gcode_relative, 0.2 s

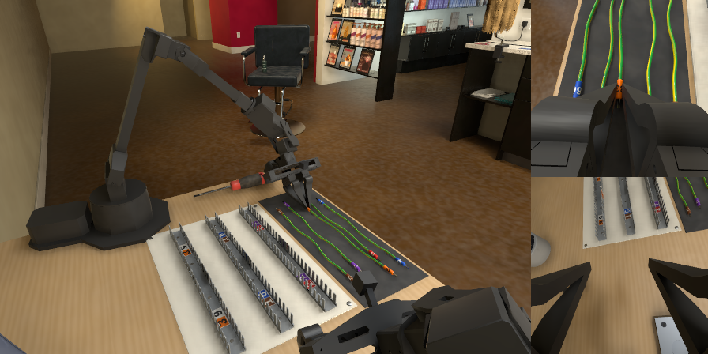R 311 -83 136, -18 65 -74, 98 11 -14, 66. L 484 369 11, 13 -61 -78, -98 -22 1, 5. Camera 170 -309 478, 27 85 -46, 95 -31 -3

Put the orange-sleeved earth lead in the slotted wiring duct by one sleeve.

T2 G91 G1 X-1.6 Y-2.0 Z8.9 A-0.1 B1.3 C0.6 S1.2
